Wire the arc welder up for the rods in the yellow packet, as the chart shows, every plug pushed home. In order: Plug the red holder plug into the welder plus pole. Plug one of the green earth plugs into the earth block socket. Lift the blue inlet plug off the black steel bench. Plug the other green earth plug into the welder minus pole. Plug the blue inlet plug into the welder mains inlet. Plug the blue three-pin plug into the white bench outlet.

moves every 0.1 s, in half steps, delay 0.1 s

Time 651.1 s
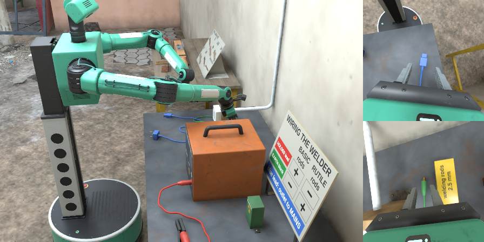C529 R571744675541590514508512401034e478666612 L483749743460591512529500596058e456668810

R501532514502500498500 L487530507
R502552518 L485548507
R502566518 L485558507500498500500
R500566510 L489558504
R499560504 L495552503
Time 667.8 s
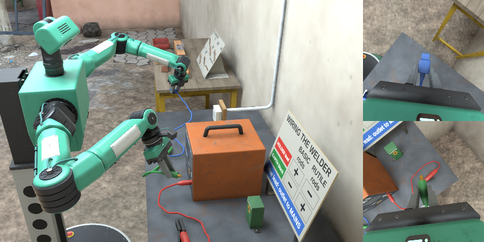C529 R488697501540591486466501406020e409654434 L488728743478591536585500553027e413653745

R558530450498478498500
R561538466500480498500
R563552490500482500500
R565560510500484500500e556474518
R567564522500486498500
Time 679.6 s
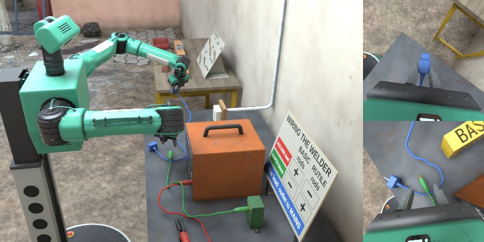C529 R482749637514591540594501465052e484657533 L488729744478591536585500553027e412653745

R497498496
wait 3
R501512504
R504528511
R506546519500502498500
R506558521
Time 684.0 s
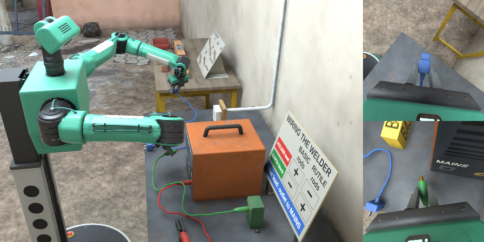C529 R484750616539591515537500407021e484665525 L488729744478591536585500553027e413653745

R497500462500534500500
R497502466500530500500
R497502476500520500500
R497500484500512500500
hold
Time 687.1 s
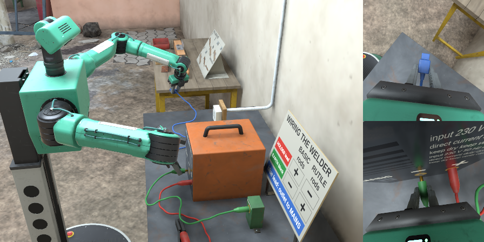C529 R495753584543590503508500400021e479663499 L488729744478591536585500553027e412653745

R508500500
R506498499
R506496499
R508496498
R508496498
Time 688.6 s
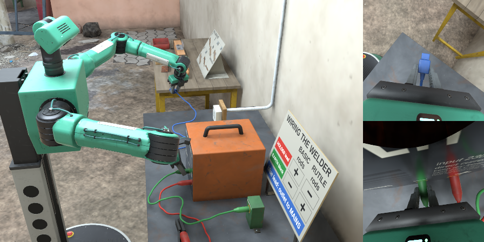C529 R499754584543590503508499400021e479663500 L488728744478591536585500553027e413653745

R527496501501500504500
hold
R525498501502500498500
hold
hold
R508498498501500494500
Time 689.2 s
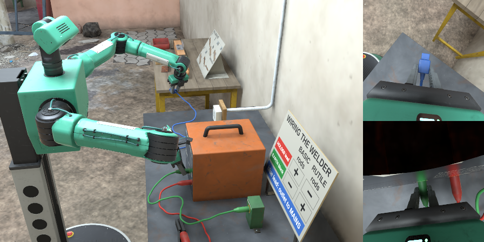C529 R499754584539592503508500400021e479663500 L488728744478591536585500553027e413653745

R496500499502500491500
R492498500
R492498500
hold
hold
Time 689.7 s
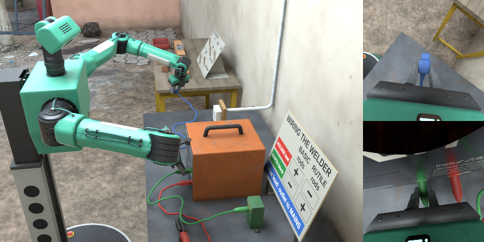C529 R499754585543590504508500400021e479664499 L489729744478591536585500553027e413653745

hold
R496498499
R498498498500500500522
hold
R498498498
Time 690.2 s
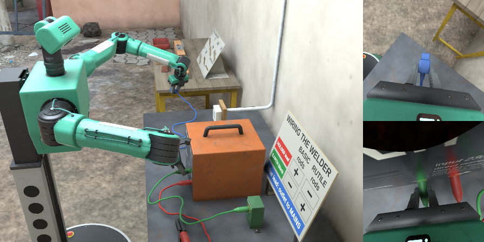C529 R499754585543590504508500400035e479664499 L488729744478591536585500553027e412653745

hold
R500498498
R495490497
R489478496
R481460496
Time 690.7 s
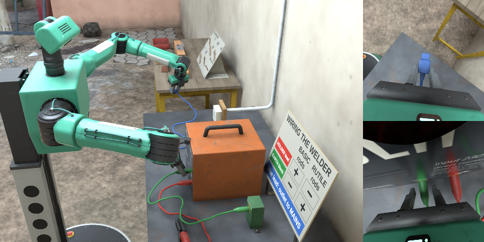C529 R498752584543590504508500400043e479662498 L488729744478591536585500553027e412653745

R473444497
R467428498e497454493
R463418499500502500531e496446499
R468436504498512500500
R476460511498520502500
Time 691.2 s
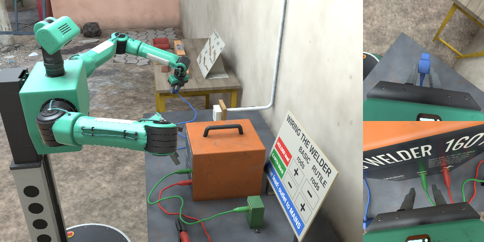C529 R490734585543590502504500400066e478651498 L488729744478591536585500553027e412654745

R483484518500528502500
R486498521500534502500
R486506523500536502500
R486506523500536502500
R487504525500536502500
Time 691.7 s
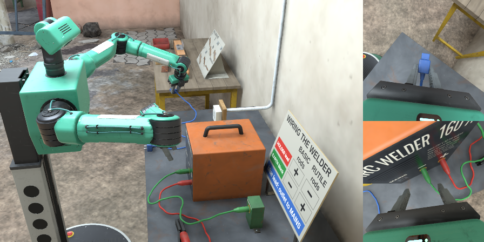C529 R486733591540591489473500404074e482653511 L488729744478591536585500553027e412653745

R487506525500536502500
R486506523500536502500
R486506523500536502500
R486504523502536502500
R487504525502536500500
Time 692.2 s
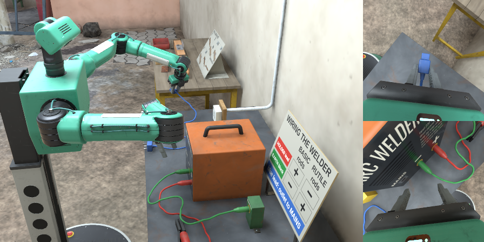C529 R483734598532592477442500419074e484659523 L488729744478591536585500553027e412653745

R485506525502536500500
R485506525502534502500
R487504525502536502500
R487504525500536502500
R485504525502534502500
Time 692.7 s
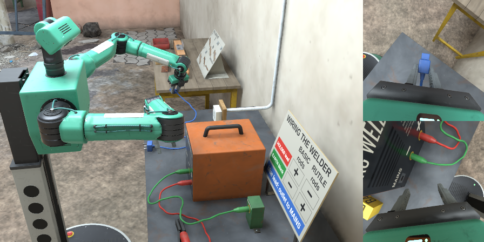C529 R479736606521593469417500444074e484664534 L488729744478591536585500553027e412653745

R485506525502534500500
R485506525502536500500
R485504525502536502500
R485504527502536502500
R485506527502536500500e496498533
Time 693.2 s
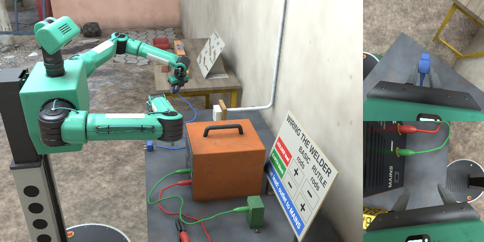C529 R475738614509593465403500475074e483670542 L488729744478591536585500553027e412653745

R485506527502536500500e497482535
R485504527504536499500
R485504527504536499500
R485504527502534500500
R485504527502536500500
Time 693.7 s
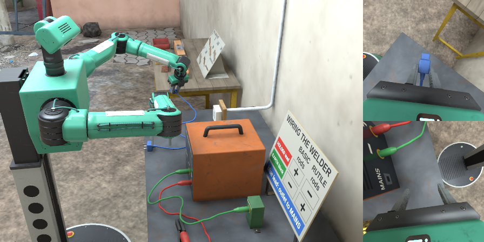C529 R471740623496594466401500513074e482670550 L488729744478591536585500553027e413653745

R485504527504536499500
R485506527504536499500
R485504527502536500500
R485504529502534500500
R485506529502534500500
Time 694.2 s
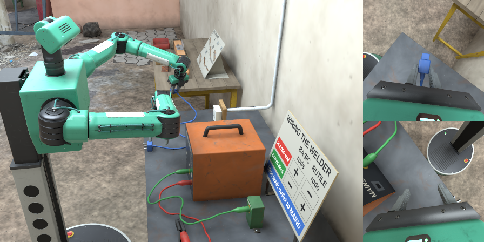C529 R468742630486595471410500543074e480674555 L488729744478591536585500553027e413653745

R487506529502536498500
R487504529502536498500
R485504529504536499500
R485504529504536499500
R487504529502536498500
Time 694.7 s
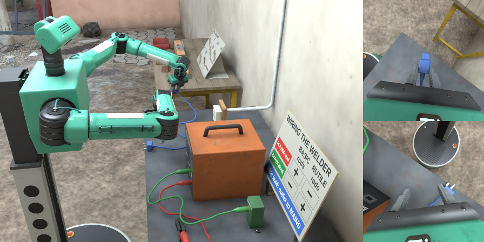C529 R464744639478595479430500571074e479678559 L488729744478591536585500553027e413653745

R487504529502536498500
R487504529502536498500
R485504529502536498500
R486504531502534498500e490524512
R488504531502536498500e489528516
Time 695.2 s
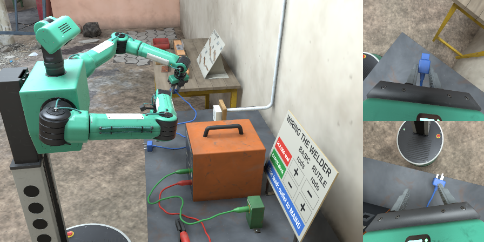C529 R461745648475596488458500591074e477682562 L488729744478591536585500553027e413653745

R489506529502536498500
R489504529502534498500
R487504529502534498500
R489504527502534498500
R492502520500526500500
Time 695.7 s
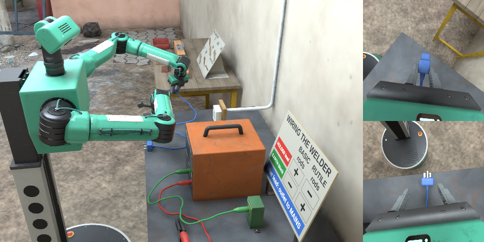C529 R458747656474597497491500600074e475685565 L488729744478591536585500553027e413653745

R492500514500518500500
R495500507
hold
hold
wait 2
R493512495502502498500
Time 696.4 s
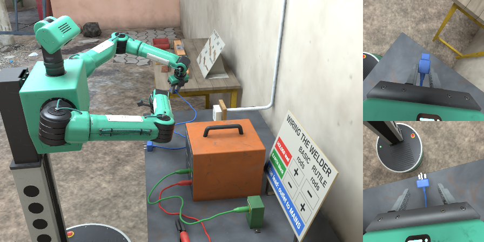C529 R458748659474597499499500600074e474685566 L488729744478591536585500553027e413653745

R489528494
R489546494500502500500
R489558494500504500500
R491556496
R495548497
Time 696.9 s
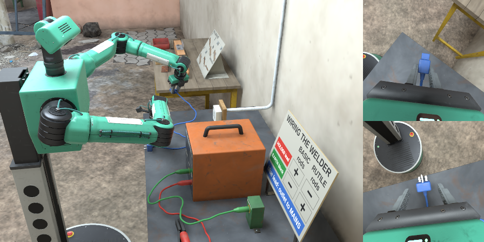C529 R455759658475597500502500600074e472692566 L488729744478591536585500553027e413653745

R498538498
R498528498
R497518496
R500510498
R500504498
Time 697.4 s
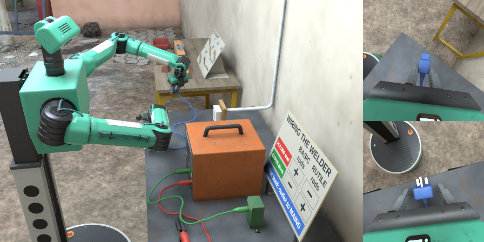C529 R455768658475597500501500600074e471696566 L488729744478591536585500553027e413653745

hold
hold
R498500498
R498502498500500500460
R498502498500500500460
R499500496500500500460
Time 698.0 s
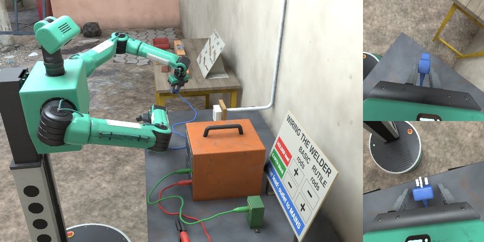C529 R455769658475597500502500600059e470696567 L488729744478591536585500553027e413653745

R499498496500500500460
R498496498500500500490
R498486498502500500490 L498498490500504500500
R498474498502500500490 L497500482500508500500
R499452496500500498490 L496502470500514500500
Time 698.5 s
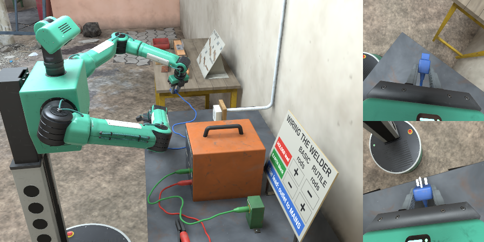C529 R455767658475597501502499600040e471695566 L488729743478591536586500551027e413653745

R499430496 L494504460500518500500
R500418492500496500500 L494504458500520500500
R501420484500490500500 L496506456500522500500
R504444469500480500500 L496506456500522500500
R508470456500472500500 L496504456500520500500
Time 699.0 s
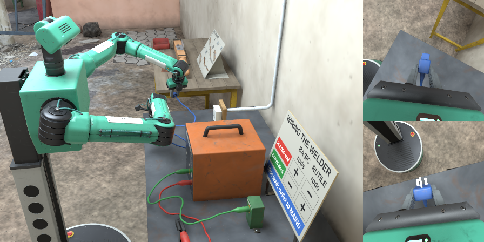C529 R456749655476597500496499600040e476685562 L488731732485590540594500534027e413653745

R510484447500466502500 L496504456500520500500
R510490445500462500500 L496506456500522500500
R510492445500462500500 L496506458500522500500
R510492445498462500500 L496504458498520500500
R510492445498464500500 L496504456498520500500
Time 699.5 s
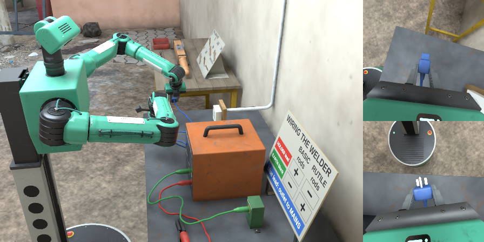C529 R459745640477597490459499591040e479682553 L487733720494591542599500513027e415654744

R510492445500464500500 L496506456500522498500
R512492445500462500500 L496506456500522500500
R512490445500462498500 L496504456500520500500
R512490445500462498500 L496504456500520500500e517496491
R510492445500464500500 L496506456500522500500e517496491
